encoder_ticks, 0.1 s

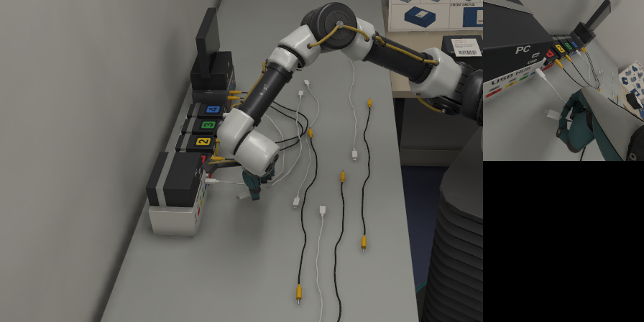R joints -28 139 79 -64 86 -44, 434 -482 891, -3 2 -100, -72 -69 0, 0, tips 17 37 106, 20 52 108, 6 43 71, -10 41 63, -21 39 57. Torso joints 193. Base. Camera 1237 204 1815, -59 -52 -62, -61 79 -8
1725,3629,2949,1320,3024,1546,0,17,37,106,20,52,108,6,43,71,-10,41,63,-21,39,57,193,0,0,2048

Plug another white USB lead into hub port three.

1653,3626,2801,1401,3085,1532,0,18,41,105,19,49,106,6,43,71,-10,41,63,-21,39,57,193,0,0,2048
